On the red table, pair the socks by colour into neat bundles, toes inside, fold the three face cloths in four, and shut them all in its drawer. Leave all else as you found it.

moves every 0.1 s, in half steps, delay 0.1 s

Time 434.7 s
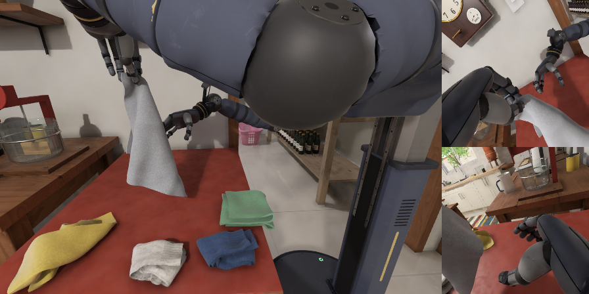C520 R459548413486553416401492512075t515502625i521592626m504592625r487592621l472594608e560554478 L453501367496594535511535407000t520456622i521441626m504444625r488448621l472447609e515499293

hold
L502498498498504500500
R502500498500498500500 L504498498498506502500
R504500498500494500500 L508498498496510504500
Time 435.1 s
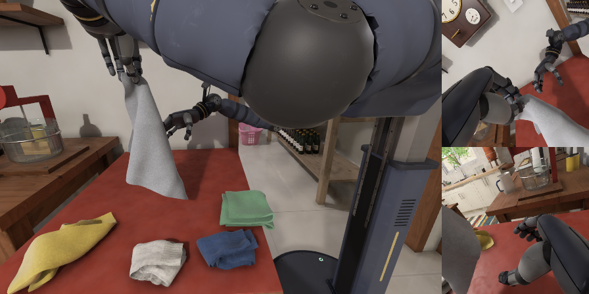C520 R459548413486553416401492511075t515502625i521592626m504592625r487592621l472594608e560554478 L453501367496594534508534406000t520456622i521441626m504444625r488448621l472447609e515499294

R506500498500492500500 L512500497494514506500
R506500498500490500500 L514498497494520508500
R508500498500490500500 L516498495494522508500
R508500498500490502500 L516498495494522508500
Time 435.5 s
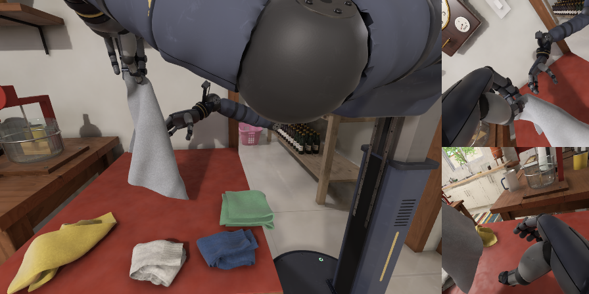C520 R461548412492553416400492504075t515502625i521592626m504592625r487592621l472594608e559553481 L456501366495595531494530405000t520456622i521441626m504444625r488448621l472447609e514498295

R508500496500490500500 L518498495495522510500
R508500496500488500500 L518498493495524510500
R510500495500488500500 L518498493495524510500
R510502495500490500500 L516498495495524512500e498490500
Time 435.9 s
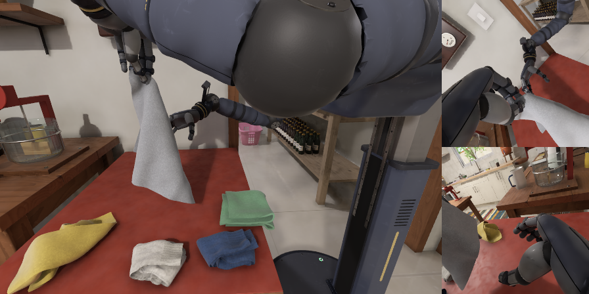C520 R463548411499553415400491496075t515502625i521592626m504592625r487592621l472594608e558551483 L459501364493596528476526406000t520456622i521441626m504444625r488448621l472447609e514497295

R508502496500490500500 L518498495497524512500e498490498
R508500496500488500500 L518498493497524510500
R508500496500488500500 L518500493497524510500
R508500496500490500500 L516500495499524512500
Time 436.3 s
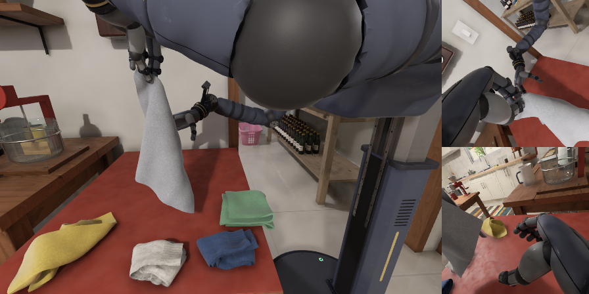C520 R465549410505553415401491488075t515502625i521592626m504592625r487592621l472594608e557550484 L463500363489596527458520412000t520456622i521441626m504444625r488448621l472447609e513495295

R510502495500490500500 L518498495499524512500
R510502495500490500500 L518498493499524512500
R510500495500488500500 L518498493501524512500
R508500496500488500500 L518500493501524512500
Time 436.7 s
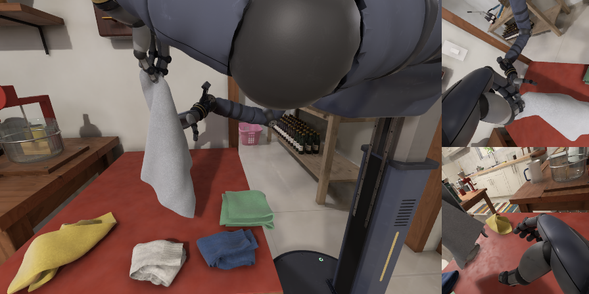C520 R467549409512553416402491480075t515502625i521592626m504592625r487592621l472594608e555550484 L466500362485594529441515421000t521456622i521441626m504444625r488448621l472447609e513496295

R506500496500490500500 L516500493501524510500
R506500496500490500500 L514500495501522510500
R508500496500492500500 L514500495502518508500
R506500498500494500500 L510500495502514506500
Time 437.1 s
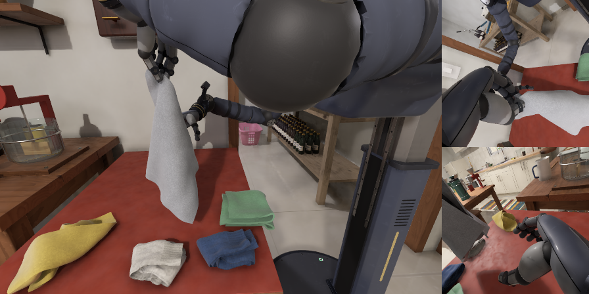C520 R468549408518553417404491474075t515502625i521592626m504592625r487592621l472594608e554549484 L469500361483593533428511431000t521456622i521441626m504445625r488448621l472447609e514496295

R504500498 L506498498500508504500
L504498500
hold
L500500500
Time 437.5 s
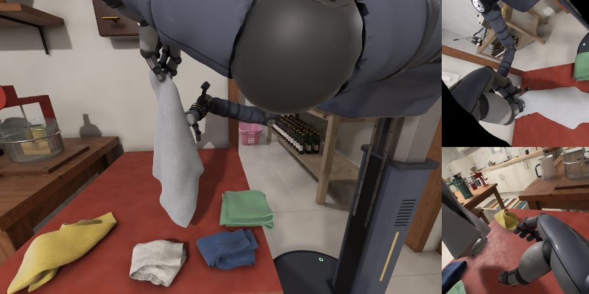C520 R469549408519553417404491472075t515502625i521592626m504592625r487592621l472594608e554549484 L470500360482592534426510434000t521456622i521441626m504445625r488448621l472447609e514496295

hold
hold
hold
hold
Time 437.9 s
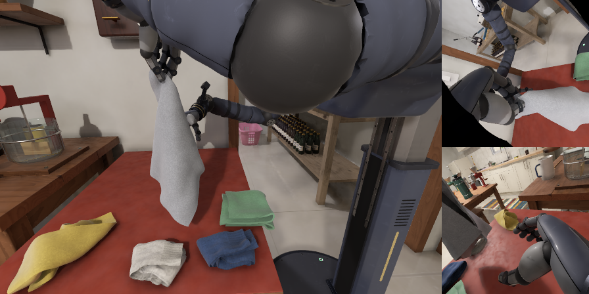C520 R469549408519553417404491472075t515502625i521592626m504592625r487592621l472594608e554549484 L470500360483592534426510434000t521456622i521441626m504445625r488448621l472447609e514496295

hold
hold
hold
hold
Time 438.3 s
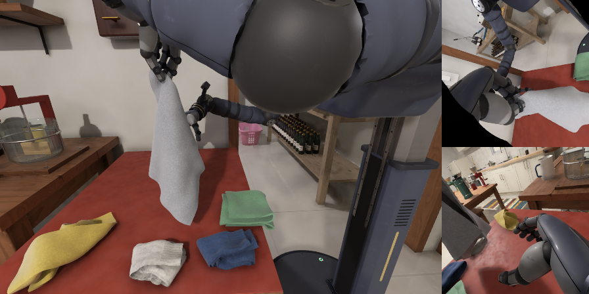C520 R469549408519553417404491472075t515502625i521592626m504592625r487592621l472594608e554549484 L470500360483592534426510434000t521456622i521441626m504445625r488448621l472447609e514496295

hold
hold
hold
hold
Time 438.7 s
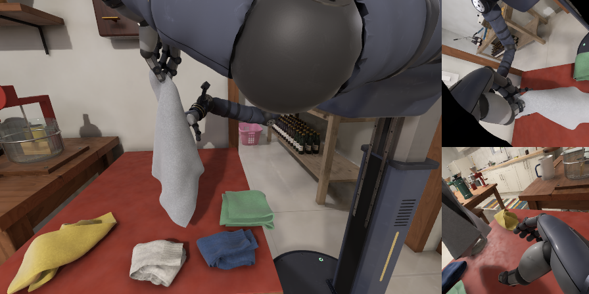C520 R469549408519553417404491472075t515502625i521592626m504592625r487592621l472594608e554549484 L470500360483592534426510434000t521456622i521441626m504445625r488448621l472447609e514496295

hold
hold
hold
hold
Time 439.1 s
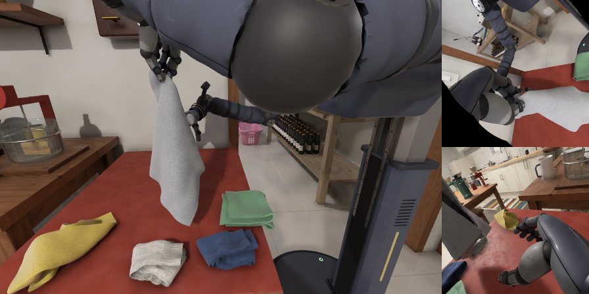C520 R469549408519553417404491472075t515502625i521592626m504592625r487592621l472594608e554549484 L470500360483592534426510434000t521456622i521441626m504445625r488448621l472447609e514496295

hold
hold
hold
hold
hold
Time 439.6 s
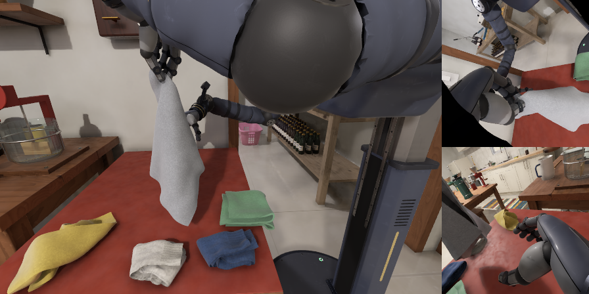C520 R469549408519553417404491472075t515502625i521592626m504592625r487592621l472594608e554549484 L470500360483592534426510434000t521456622i521441626m504445625r488448621l472447609e514496295

hold
hold
hold
R496496498500498500500
R492490494i500499500m500499500l500499500
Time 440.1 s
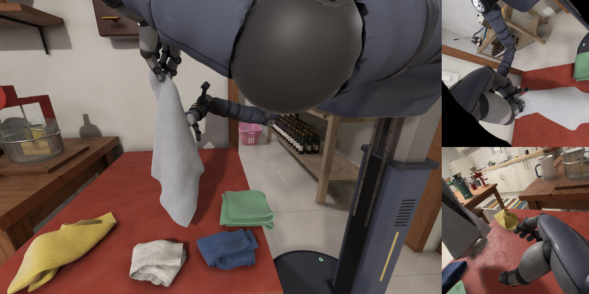C520 R469549408519553417404491472075t515502625i521592626m504592625r487592621l472594608e553549484 L470500360483592534426510434000t521456622i521441626m504445625r488448621l472447609e514496295

R483480487500498498500t501504500
R475474481500496496500t500502500m500498500r500498500l500498501
R469468476500494496500t500503500
R469466476500494496500t500509500i500495500m500496500r500497500l500498501
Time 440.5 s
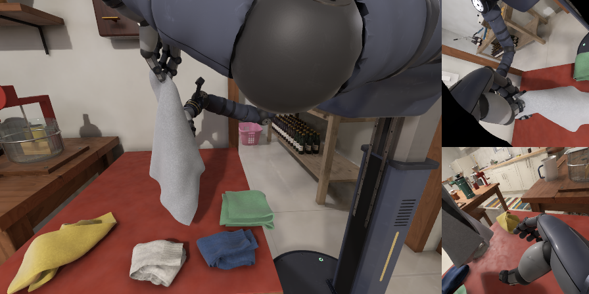C520 R464544404523552418405493469072t515504625i521591626m504590625r487591621l472592608e545546481 L470500360482592534426510434000t521456622i521441626m504445625r488448621l472447609e514496295

R471466476500492494500t500501500i500497500m500498500
R475468475500492494500t500501500i500497500m500497500r500497500l500498501
R477472475500492494500t500502500i500500499
R481478477500490492500t501508500i500498500m500497500r500497500l501497500
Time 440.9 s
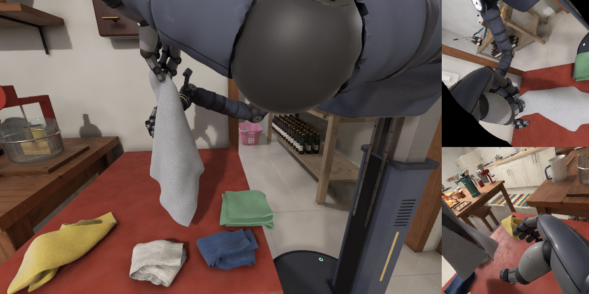C520 R458537399530551419407497463065t515508625i521588626m504587625r487588621l472590609e535542477 L470500360482593534426510434000t521456622i521441626m504445625r488448621l472447609e514496295

R483480479500490492500t500499500i500501500m500499500
R487482481500490492500t500505499i500496500m500496499r500497500l500497500
R489488481502490492500t500498500i500497500m500497500
R491492480502488492500t500503500i500499500m500499500r500497500l500497500
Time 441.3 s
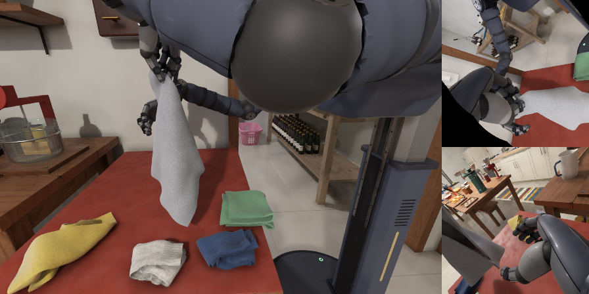C520 R456534395540548422410503456056t515513624i521585625m504584625r487585621l472586609e528538472 L470500360482592534426510434000t521456622i521441626m504445625r488448621l472447609e514496295

R495494482500488492500t500510499i500496500m500497500
R499498482499488490500t500501500i500499500m500499500r500497500l500497500
R501502484501488490500t500505500i500496500m500497500
R505504486501486490500t500497500i500497500m500497500r500497500l500497500
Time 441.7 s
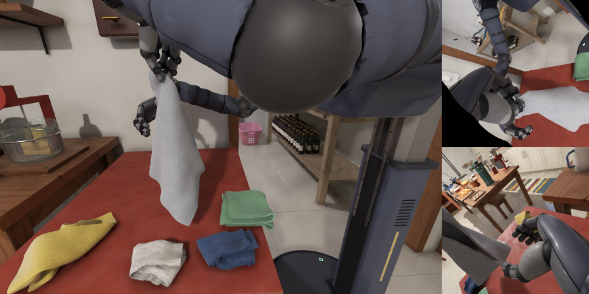C520 R455533391550545426415509448051t515516624i521583625m504582625r487582621l472583609e522534468 L470500360483592534426510434000t521456622i521441626m504445625r488448621l472447609e514496295

R509504485501484488500t500503500i500498500m500499500r500497500
R511508485503484488500t500509499i500495500m500498500r500496500l500497500
R513510487503486490500t500501500i500499500m500499500
R514510491501488490500t500506499i500495499m500497500
